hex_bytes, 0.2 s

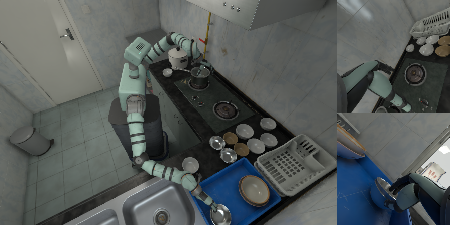R 187 996 148, 40 84 -37, 54 -54 -64, 23, tips 13 21 104, 19 56 105, 4 57 105. L 212 658 879, 0 100 0, -100 0 -5, 81, tips 13 10 103, 18 -89 104, 3 -90 105. Base. Camera 1061, -4 77 64, 100 5 0

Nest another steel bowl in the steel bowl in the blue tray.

8697EC74C80680D7E799C80082E7FF800800800800800800800800800800800800000800800800800800800800800800800800800
